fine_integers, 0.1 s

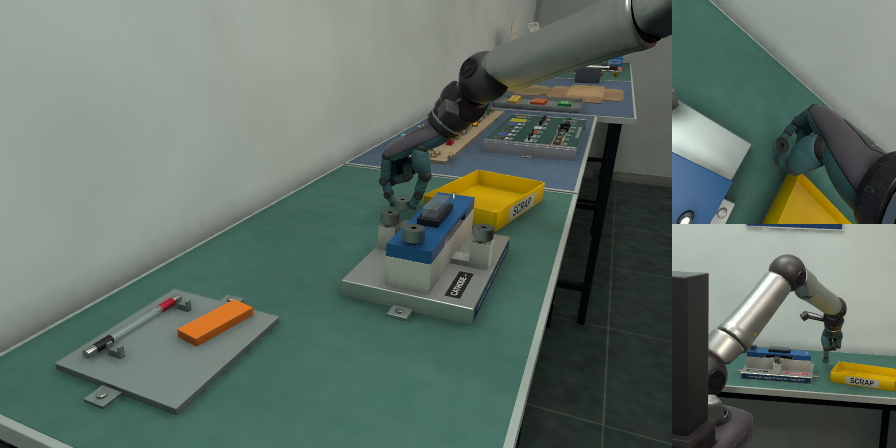R 712 -170 41, 0 0 -100, 98 21 0, 10, tips 15 30 124, 15 64 125, 7 45 63, -10 43 56, -22 42 51. Camera 269 613 346, 56 -75 -36, -80 -60 0
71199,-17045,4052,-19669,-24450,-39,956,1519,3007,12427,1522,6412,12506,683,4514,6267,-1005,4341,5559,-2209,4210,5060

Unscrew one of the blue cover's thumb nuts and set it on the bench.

71445,-17276,1994,-20003,-24230,80,0,1786,4916,11820,1844,4477,11816,683,4478,6290,-1036,4281,5580,-2172,4210,5052
